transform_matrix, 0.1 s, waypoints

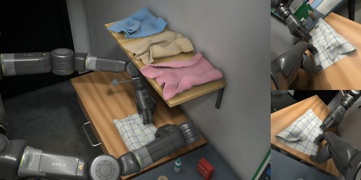R 627 -264 797, 0 1 -100, -1 100 1, 50, tips 15 14 124, 24 79 125, 6 79 125, -10 40 66, -21 39 60. L 625 -83 796, 0 -2 -100, 0 100 -2, 49, tips 15 -15 124, 24 -79 125, 6 -80 126, -10 -40 66, -22 -39 60. Base. Camera 207 -861 1771, 32 66 -68, 89 -45 -1
right matrix: -1.000 -0.008 0.003 0.627 -0.008 1.000 0.006 -0.264 -0.003 0.006 -1.000 0.797; gripper: 0.050; thumb: 0.015 0.014 0.124; index: 0.024 0.079 0.125; middle: 0.006 0.079 0.125; ring: -0.010 0.040 0.066; little: -0.021 0.039 0.060
left matrix: -1.000 0.001 -0.001 0.625 0.001 1.000 -0.016 -0.083 0.001 -0.016 -1.000 0.796; gripper: 0.049; thumb: 0.015 -0.015 0.124; index: 0.024 -0.079 0.125; middle: 0.006 -0.080 0.126; ring: -0.010 -0.040 0.066; little: -0.022 -0.039 0.060
base: 0.000 0.000 0.000

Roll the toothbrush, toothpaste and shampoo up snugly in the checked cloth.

right matrix: -1.000 -0.008 0.003 0.626 -0.008 1.000 0.006 -0.264 -0.003 0.006 -1.000 0.792; middle: 0.006 0.080 0.125; little: -0.021 0.039 0.059
left matrix: -1.000 -0.003 0.001 0.625 -0.003 1.000 -0.013 -0.083 -0.001 -0.013 -1.000 0.791; gripper: 0.050; index: 0.024 -0.080 0.125; little: -0.021 -0.039 0.060
